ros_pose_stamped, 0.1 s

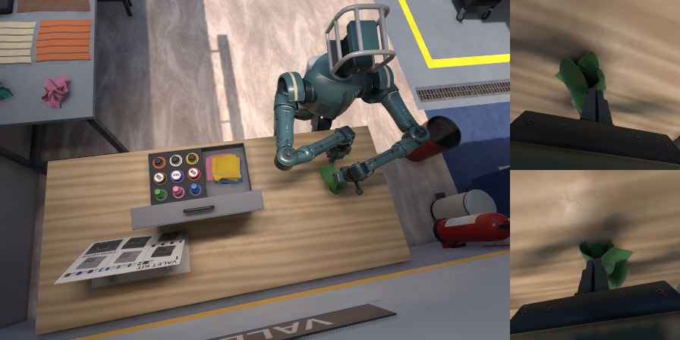R 329 -10 110, 22 0 -98, 0 100 0, 2. L 436 -11 110, -9 0 -100, 0 -100 0, 2. Base. Camera 678 -597 1287, -29 16 -94, 20 98 10
right_pose: {position: {x: 0.3293, y: -0.0103, z: 0.1098}, orientation: {x: 0.000, y: 0.994, z: 0.001, w: 0.111}}
right_gripper: {position: 0.0023}
left_pose: {position: {x: 0.4359, y: -0.0106, z: 0.1101}, orientation: {x: 0.999, y: 0.002, z: -0.043, w: 0.002}}
left_gripper: {position: 0.0022}
base: {forward: 0.0000, left: 0.0000, turn_left: 0.000}

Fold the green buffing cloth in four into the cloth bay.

right_pose: {position: {x: 0.3216, y: -0.0298, z: 0.1108}, orientation: {x: 0.001, y: 0.994, z: 0.001, w: 0.111}}
right_gripper: {position: 0.0030}
left_pose: {position: {x: 0.4279, y: -0.0311, z: 0.1111}, orientation: {x: 0.999, y: 0.002, z: -0.043, w: 0.002}}
left_gripper: {position: 0.0033}
base: {forward: -0.0001, left: 0.0000, turn_left: 0.000}
